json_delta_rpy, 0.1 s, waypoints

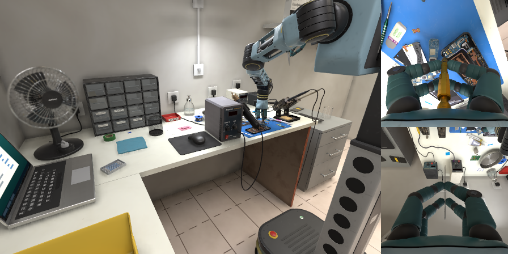R 473 -220 1169, 57 0 -82, 0 100 0, 0, tips 19 -7 130, 19 6 130, -19 9 130, -19 -7 131. L 455 -18 788, 0 0 -100, -79 62 0, 4, tips 19 10 108, 19 -10 109, -19 -6 107, -19 5 107. Base. Camera -331 857 1214, 82 -42 -39, -46 -89 -2

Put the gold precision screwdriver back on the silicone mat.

{"right": {"position": {"x": 1.0, "y": 0.6, "z": -0.2}, "rotation": {"roll": 0.0, "pitch": -0.2, "yaw": 0.2}, "thumb": {"thumb_x": 0.0, "thumb_y": 1.6, "thumb_z": -0.9}, "index": {"index_x": 0.0, "index_y": -3.5, "index_z": -1.7}, "middle": {"middle_x": 0.0, "middle_y": -4.1, "middle_z": -1.7}, "ring": {"ring_x": 0.0, "ring_y": 4.0, "ring_z": -1.8}}, "left": {"position": {"x": 2.5, "y": -2.0, "z": -1.8}, "rotation": {"roll": 0.2, "pitch": 0.0, "yaw": -9.6}, "grip": 0.00, "thumb": {"thumb_x": 0.0, "thumb_y": -4.8, "thumb_z": -3.4}, "index": {"index_x": 0.0, "index_y": 8.0, "index_z": -5.4}, "middle": {"middle_x": 0.0, "middle_y": 5.3, "middle_z": -4.1}, "ring": {"ring_x": 0.0, "ring_y": -5.4, "ring_z": -4.1}}, "base": {"forward": -0.3, "left": -0.4, "turn_left": -0.1}}
